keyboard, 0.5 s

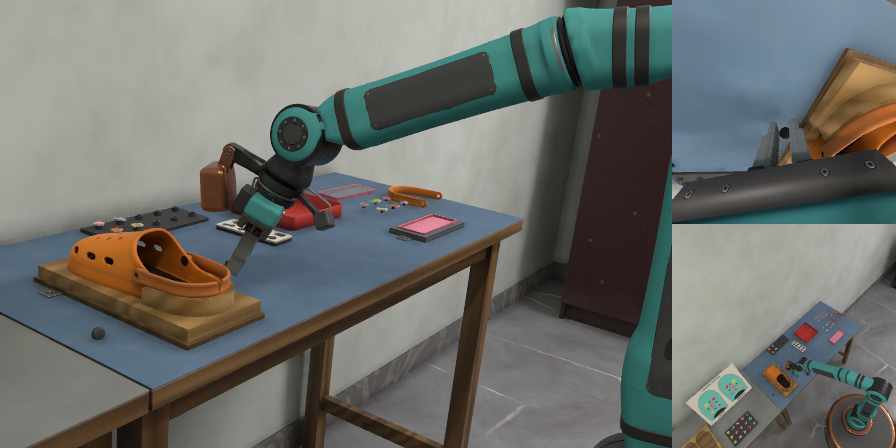R -113 399 1101, -40 91 4, -12 -1 -99, 15. Base. Camera 442, 3 28 96, 100 -9 0

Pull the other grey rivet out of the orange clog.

> d8 f21 w3 k3 e22 l7 x2
